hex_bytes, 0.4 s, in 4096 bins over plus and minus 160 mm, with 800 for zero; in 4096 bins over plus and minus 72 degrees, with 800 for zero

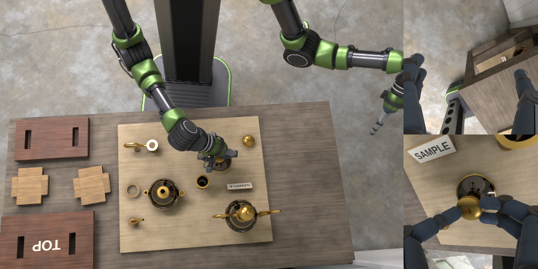R 95 1304 277, 23 97 -9, -97 24 6, 22, tips 0 -21 128, 12 19 129, -12 18 130. L 649 1226 419, 11 99 -6, -49 0 -87, 126, tips 0 75 145, 12 -74 147, -12 -74 147. Base. Camera 1388, 3 96 27, 100 -3 0

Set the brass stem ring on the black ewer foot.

7EA7DB82680B7E6806F0A800800800800800800800800800800800800800800800000800800800800800800800800800800800800
